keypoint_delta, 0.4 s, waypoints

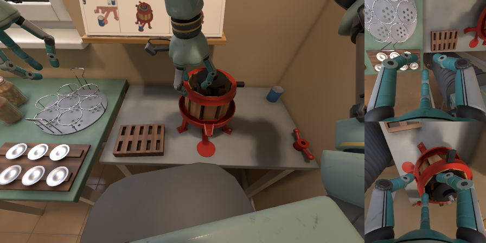R 28 267 354, 12 99 13, 57 -17 80, 53, tips 0 -35 147, 30 17 146, -30 17 146. L -341 195 325, 14 99 9, 86 -16 49, 37, tips 0 27 146, 22 -13 146, -23 -13 146. Base. Head -11 51. Camera 523, 0 78 63, 100 0 0

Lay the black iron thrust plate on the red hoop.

R481549483498502509519494502t500500500i500500500m500500500 L499500500t500500501i500500500m500500500 B500500500
